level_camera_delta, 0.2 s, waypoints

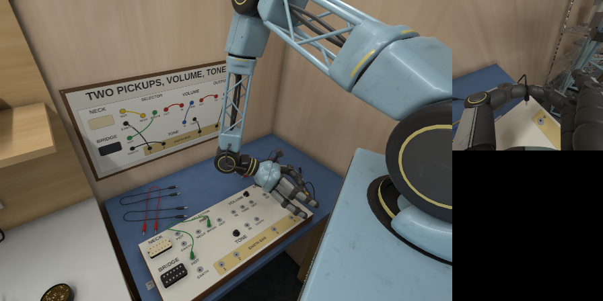R 270 570 582, 93 34 -13, -14 1 -99, 1, tips 0 -15 158, 30 94 177, 0 10 160, -30 94 176. Base. Camera 724, 1 59 81, 100 -2 0

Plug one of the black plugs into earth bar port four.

R497547470500501501499t500517489i500500500m500472478r500500500 B500500500
